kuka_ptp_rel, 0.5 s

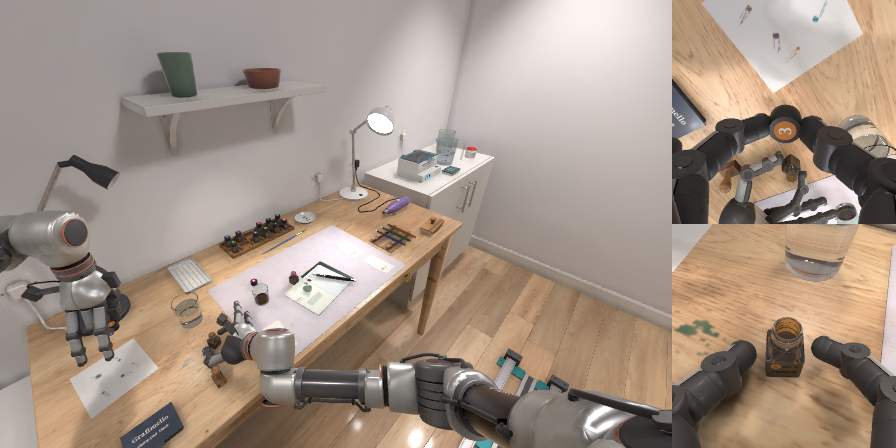R joints 36 16 -70 80 -4 -27 131, 690 41 770, 71 54 -45, 66 -74 14, 36, tips 0 -28 144, 23 101 130, 0 26 146, -23 102 129. L joints 76 23 -65 50 -112 97 11, 707 220 914, 0 0 -100, 98 -21 0, 15, tips 0 18 144, 23 -78 145, 0 -15 146, -23 -78 145. Torso joints 671. Base. Camera 131 -38 1423, 76 -36 -53, -43 -90 0

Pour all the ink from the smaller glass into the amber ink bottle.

R: PTP_REL {A1 2.83, A2 4.26, A3 -1.41, A4 9.76, A5 2.76, A6 -7.63, A7 1.85}
R: GRIP(47.1)
R: SET_thumb({thumb_x 0.0, thumb_y -3.9, thumb_z 0.0})
R: SET_middle({middle_x 0.0, middle_y 3.9, middle_z 0.0})
L: PTP_REL {A1 0.01, A2 0.03, A3 0.01, A4 0.07, A5 0.01, A6 0.03, A7 0.03}
L: GRIP(0.1)
